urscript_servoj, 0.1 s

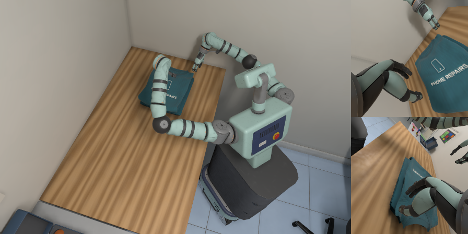R joints 113 27 -53 50 143 -109 -24, 622 39 931, 6 -3 -100, -34 94 -5, 31, tips 12 17 104, 18 61 105, 4 61 105. L joints 107 92 -47 93 129 -101 23, 585 344 1062, 14 20 -97, -81 59 0, 48, tips 12 -9 105, 18 -69 105, 3 -69 105. Torso joints 88. Base. Camera -260 786 2061, 46 -31 -83, -50 -86 5
servoj([1.9795, 0.4724, -0.9270, 0.8733, 2.5005, -1.9093, -0.4249]) # right
rq_move(157) # right
set_thumb([0.012, 0.017, 0.104]) # right
set_index([0.018, 0.061, 0.105]) # right
set_middle([0.004, 0.061, 0.105]) # right
servoj([1.8627, 1.5978, -0.8201, 1.6281, 2.2535, -1.7639, 0.4022]) # left
rq_move(104) # left
set_thumb([0.012, -0.009, 0.105]) # left
set_index([0.018, -0.069, 0.105]) # left
set_middle([0.003, -0.069, 0.105]) # left
set_torso([0.088])
set_base([0.000, 0.000, 0.0000])

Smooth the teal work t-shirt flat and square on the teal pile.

servoj([1.9644, 0.4895, -0.9304, 0.9343, 2.4508, -1.8402, -0.3847]) # right
rq_move(149) # right
set_thumb([0.012, 0.015, 0.104]) # right
set_index([0.018, 0.063, 0.105]) # right
set_middle([0.004, 0.062, 0.105]) # right
servoj([1.8548, 1.5700, -0.8377, 1.6136, 2.2057, -1.7395, 0.4601]) # left
rq_move(102) # left
set_thumb([0.013, -0.008, 0.105]) # left
set_index([0.018, -0.070, 0.105]) # left
set_middle([0.003, -0.070, 0.105]) # left
set_base([0.000, 0.000, -0.0004])
